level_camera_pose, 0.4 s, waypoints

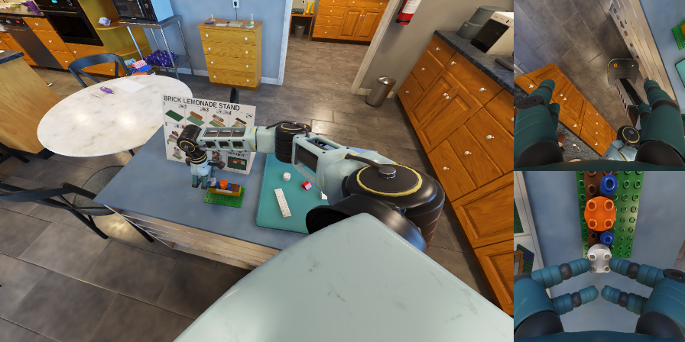R -199 579 392, 0 100 -2, -16 -2 -99, 20, tips 19 -17 109, 19 18 110, -19 10 105, -19 -9 105. L -464 83 -82, 0 100 0, 75 0 66, 112, tips 19 66 131, 19 -66 131, -19 -66 131, -19 66 131. Base. Head -41 52. Camera 647, 0 79 61, 100 0 0
R450645348500600498484498401020t500500500i500500500m500500500r500500500 L384521229500600500575500566112t500500500i500500500m500500500r500500500 B500500500 E500500

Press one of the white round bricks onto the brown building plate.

R450645348501600498484498401005t500506497i500489493 E501500
